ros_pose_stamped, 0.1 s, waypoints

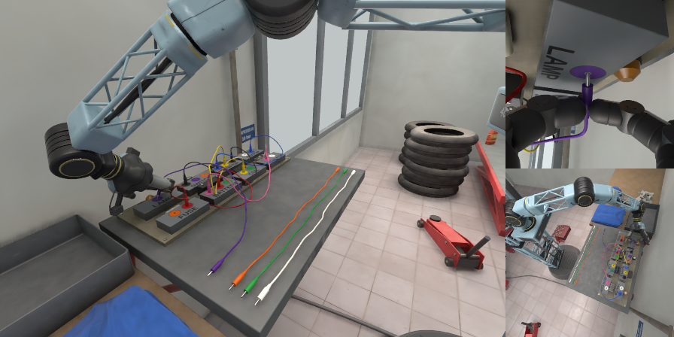R 940 65 61, 11 -73 -67, 99 14 0, 2, tips 0 -16 158, 30 94 177, 0 9 160, -30 94 176. Base. Camera 416 527 378, 39 -84 -39, -91 -40 -5
pose: {position: {x: 0.9401, y: 0.0653, z: 0.0612}, orientation: {x: 0.598, y: 0.691, z: -0.266, w: 0.306}}
gripper: {position: 0.0016}
thumb: {thumb_x: 0.0000, thumb_y: -0.0156, thumb_z: 0.1584}
index: {index_x: 0.0303, index_y: 0.0941, index_z: 0.1765}
middle: {middle_x: 0.0000, middle_y: 0.0093, middle_z: 0.1602}
ring: {ring_x: -0.0303, ring_y: 0.0939, ring_z: 0.1761}
base: {forward: 0.0000, left: 0.0000, turn_left: 0.000}

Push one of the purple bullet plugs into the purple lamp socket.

pose: {position: {x: 0.9385, y: 0.0793, z: 0.0631}, orientation: {x: 0.601, y: 0.696, z: -0.257, w: 0.296}}
gripper: {position: 0.0002}
thumb: {thumb_x: 0.0000, thumb_y: -0.0037, thumb_z: 0.1507}
index: {index_x: 0.0303, index_y: 0.0951, index_z: 0.1765}
middle: {middle_x: 0.0000, middle_y: -0.0093, middle_z: 0.1480}
ring: {ring_x: -0.0303, ring_y: 0.0940, ring_z: 0.1760}
base: {forward: 0.0001, left: 0.0000, turn_left: 0.001}
